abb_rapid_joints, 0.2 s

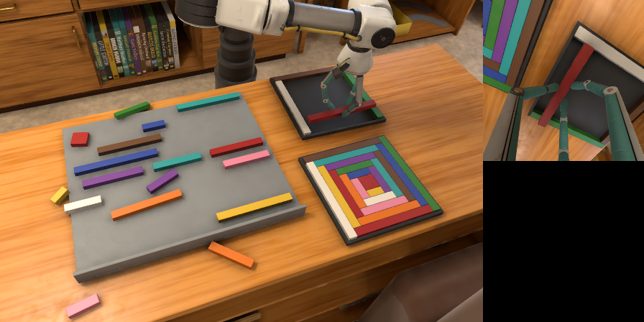R joints 106 9 -102 86 -80 78 77, 501 127 46, 0 4 -100, -100 3 0, 28, tips 0 -16 200, 19 11 200, -19 12 200. Torso joints 253. Base. Camera 1135 -415 776, -58 24 -78, 33 94 4
MoveAbsJ [106.1,9.1,-101.8,85.9,-80.1,78.2,76.8], vmax, fine, tool0;
g_MoveTo 28.2;
Set_thumb [0.0,-16.5,200.5];
Set_index [19.5,11.5,199.8];
Set_middle [-19.1,11.7,199.9];
Set_torso [252.8];
Set_base [0.0,0.0,0.0];

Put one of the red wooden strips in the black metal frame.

MoveAbsJ [105.4,9.2,-102.4,86.5,-81.2,77.2,77.9], vmax, fine, tool0;
g_MoveTo 13.3;
Set_thumb [0.0,-7.2,197.7];
Set_index [19.8,6.0,198.8];
Set_middle [-18.0,5.1,198.6];
Set_base [0.0,0.2,0.0];
